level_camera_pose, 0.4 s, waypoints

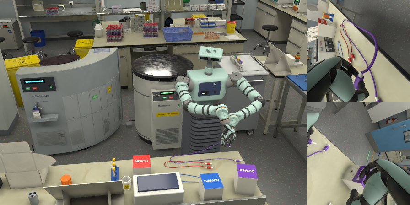R 478 1198 1552, -31 89 -34, 92 20 -33, 19, tips 14 17 91, 14 61 91, 5 37 62. L 528 1343 1669, 33 85 -41, 92 -18 35, 3, tips 16 -28 89, 15 -49 91, 5 -38 52. Base. Camera 1427, -1 50 87, 100 1 0
R619799638469589466592520467019t500500500i500500500m500500500 L632836667533585459592482535003t500500500i500500500m500500500 B500500500

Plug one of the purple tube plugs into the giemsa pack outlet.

R619800638469589466592519467020i500501500m501500500 L627832669520587455598480506000t503480488i505520484
